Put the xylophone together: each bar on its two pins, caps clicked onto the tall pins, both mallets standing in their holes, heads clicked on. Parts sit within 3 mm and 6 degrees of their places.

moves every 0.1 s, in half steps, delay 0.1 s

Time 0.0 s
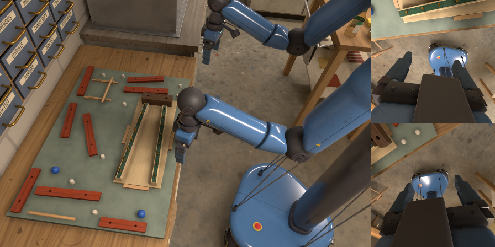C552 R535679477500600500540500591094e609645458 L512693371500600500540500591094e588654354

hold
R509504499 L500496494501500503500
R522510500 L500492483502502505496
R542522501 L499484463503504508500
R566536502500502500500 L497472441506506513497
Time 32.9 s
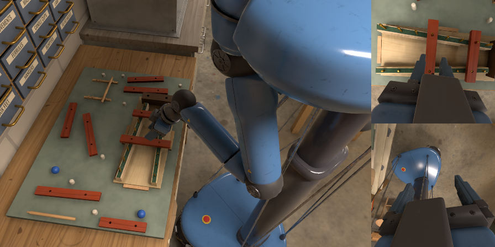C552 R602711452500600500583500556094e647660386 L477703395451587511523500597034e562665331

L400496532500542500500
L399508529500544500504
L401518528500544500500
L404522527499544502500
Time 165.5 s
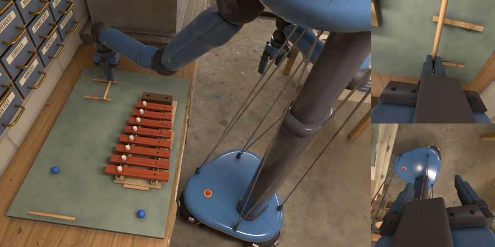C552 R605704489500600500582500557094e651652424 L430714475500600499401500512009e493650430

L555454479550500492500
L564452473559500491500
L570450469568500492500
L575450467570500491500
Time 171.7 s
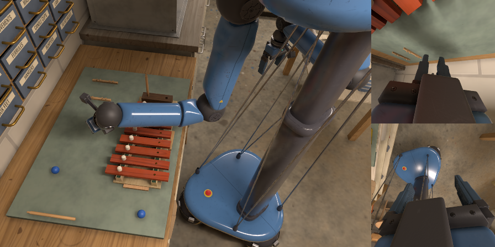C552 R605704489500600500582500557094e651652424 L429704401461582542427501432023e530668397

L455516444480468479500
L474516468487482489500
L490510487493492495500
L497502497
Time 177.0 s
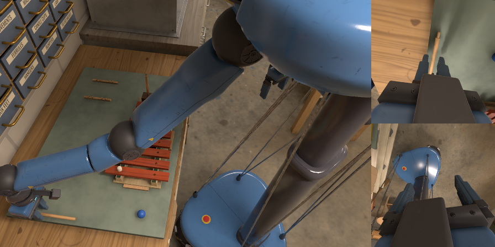C552 R601704452500600500583500556094e647652387 L399722326500600501513499599023e474644346

L505526504
L502522501500500500477
L500512500
hold
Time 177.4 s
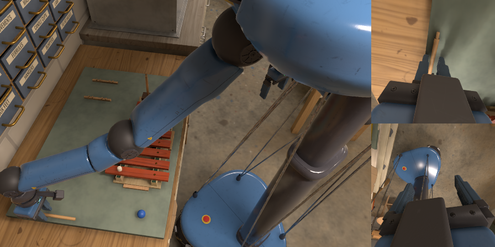C552 R601704452500600500583500556094e647652387 L399727327500600500513500599023e473643346

hold
hold
hold
hold
L500490504497498501500
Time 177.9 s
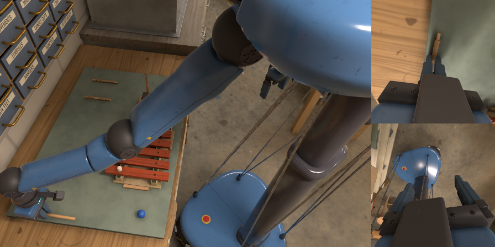C552 R601704452500600500583500556094e647652387 L399728327500600500513500599009e472643346

L502478511493496506500
L506472528482490512500
L508468546473484520500
L511464560465482523500
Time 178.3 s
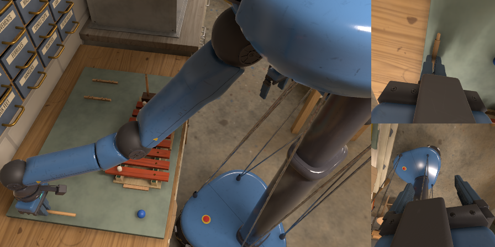C552 R601704452500600501583500556094e647652387 L400723331494599490507510599009e483653353

L515460572459482529500
L516458581457484533500
L518454586463488535500
L518450586470492538500
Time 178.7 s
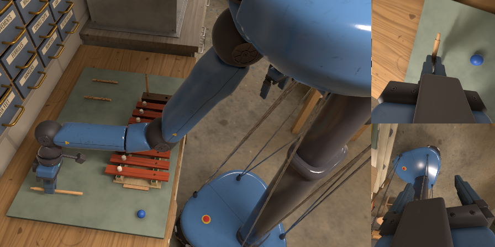C552 R601704452500600500583500556094e647652387 L403715345478591464491535593009e496660363

L518448586480498541500
L519448589486504542500
L521448590488508542500
L524448588492510544500
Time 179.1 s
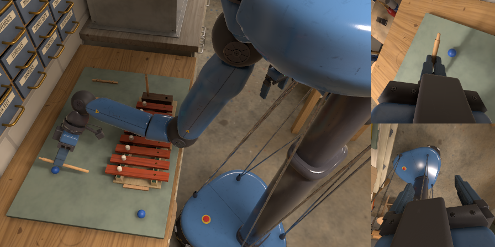C552 R601704452500600500583500556094e647652387 L407704364454573449477545586009e510665369

L527450590494512543500
L532454590497516540500
L538458590501520537500
L544462590504524534500
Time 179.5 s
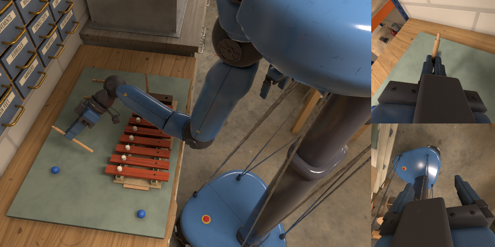C552 R601704452500600500583500556094e647652387 L413693384429552452471541587009e522667369

L549464590507526533500
L553468589510526530500
L558470589513528528500
L561474586513528527500
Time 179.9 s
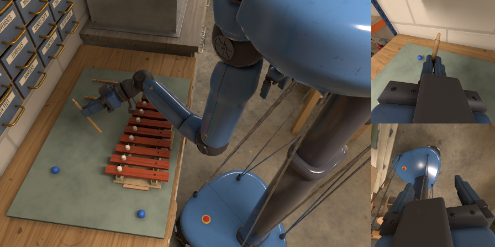C552 R601704452500600500583500556094e647652387 L424685403411534469478530593009e531668364

L567480582513530522500
L572486579512532518500
L578490575513534516500
L584496571514536514500
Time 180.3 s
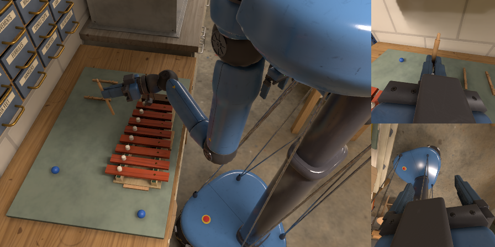C552 R601704452500600500583500556094e647652387 L439680422402520492496517598009e536668357

L587498568512536513500
L589500564513536511500
L592504561512538509500
L597508555510538506500
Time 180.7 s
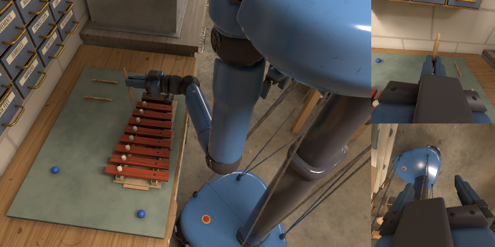C552 R601704452500600500583500556094e647652387 L458679436402509520521508597009e537667348

L599512549511540504500
L597518544509538504500
L593530538507536503500
L574536531506528502500
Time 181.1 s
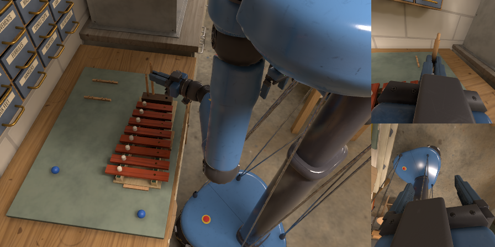C552 R601704452500600500583500556094e647652387 L483682448414502550550501586009e532665340

L540536518504516501500
L516528508502508501500
L505516504
L500508500
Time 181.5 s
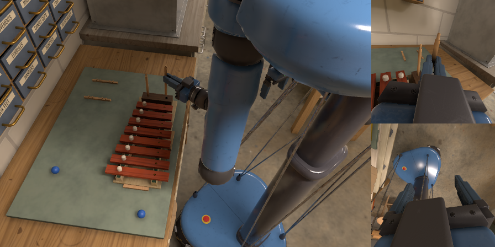C552 R601704452500600500583500556094e647652387 L491688452420500560560499580009e531665340

hold
hold
hold
L500502500
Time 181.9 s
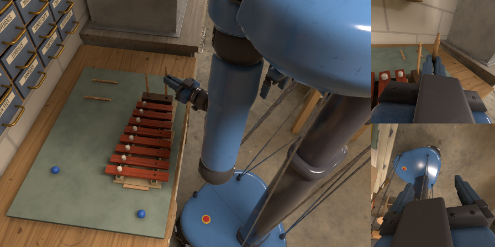C552 R601704452500600500583500556094e647652387 L491689452420500560560499580009e531665340

L501506498498500499500
L501508498
L501510498
L501510498
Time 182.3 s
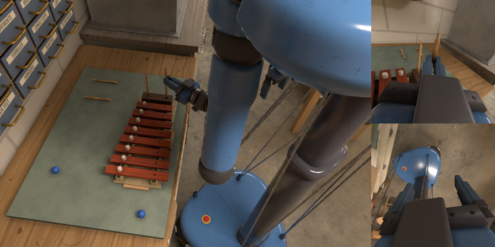C552 R601704452500600500583500556094e647652387 L491690451420500560560500580009e531665340

L500510500
L500510500
L500512500
L500512500
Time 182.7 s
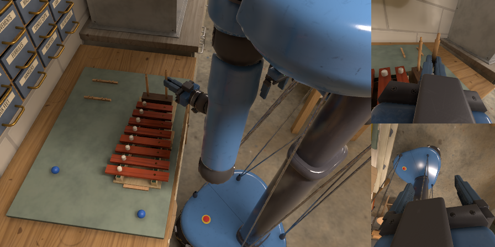C552 R601704452500600500583500556094e647652387 L491693451420500560560500580009e531665341

L500510500
L500510500
L500510500
L500510500
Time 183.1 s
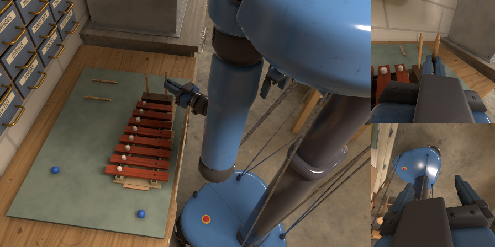C552 R601704452500600500583500556094e647652387 L491695451420500560560500580009e531666342

L500510500
L500510500
L500510500
L500510500
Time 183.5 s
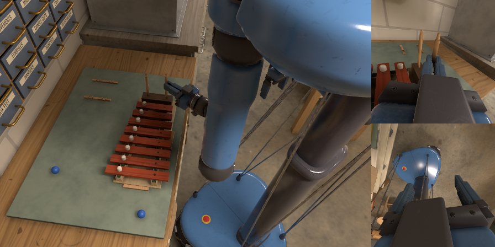C552 R601704452500600500583500556094e647652387 L491698451420500560560500580009e531666343

L500510500
L500510500
L500512500
L500510500
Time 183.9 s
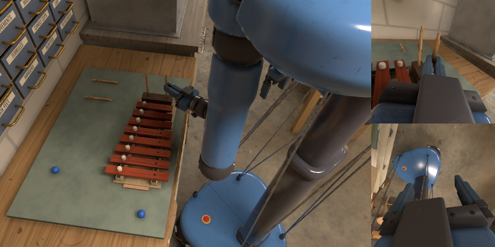C552 R601704452500600500583500556094e647652387 L491700451420500560560500580009e531666344

hold
hold
L500500500
hold
hold
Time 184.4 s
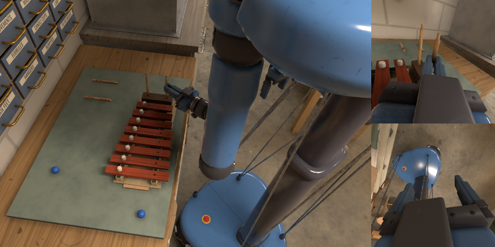C552 R602704452500600500583500556094e647652387 L491701451420500560560500580009e531666344

L500500500
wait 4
L500500500500500500511
hold
hold
L500502500
hold
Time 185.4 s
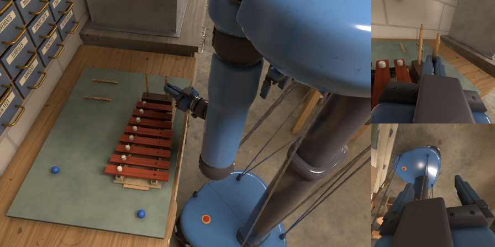C552 R601704452500600500583500556094e647652387 L491701451420500560560500580009e531666344

hold
hold
hold
L501498498
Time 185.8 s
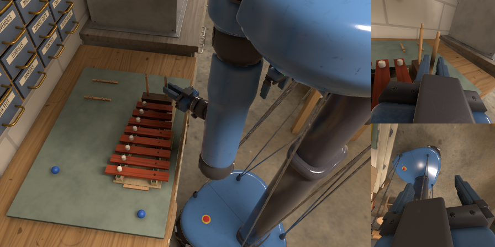C552 R601704452500600500583500556094e647652387 L491701451420500560560500580020e531666344

L512492492
L521484480500498500500
L519470462501492498500
L506458446503484497503
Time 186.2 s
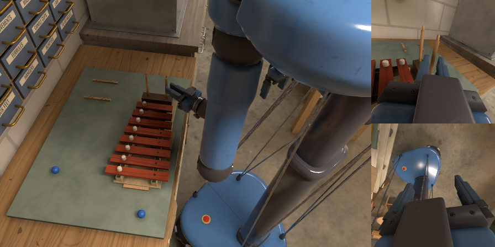C552 R601704452500600500583500556094e647652387 L494698448419501559559500581020e530666342

L467454440507474494500
L431452441507464492504
L411454442507458494500
L406458442508456495500
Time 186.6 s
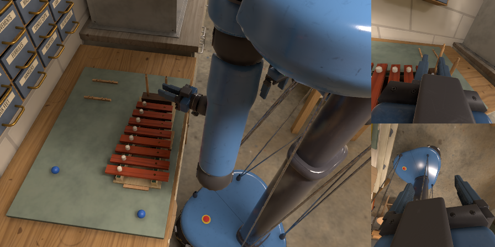C552 R601704452500600500583500556094e647652387 L482687434407503536536493593024e531664336

L409462437511456494500
L414466428512454492503
L420470418512454492500
L426476409512454492500
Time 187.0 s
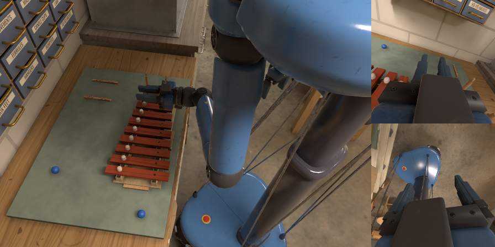C552 R601704452500600500583500556094e647652387 L465680421401507508507485599027e537665338

L432480405514452492500
L438484401516452493500
L445490397516450491500
L455498390519448490504
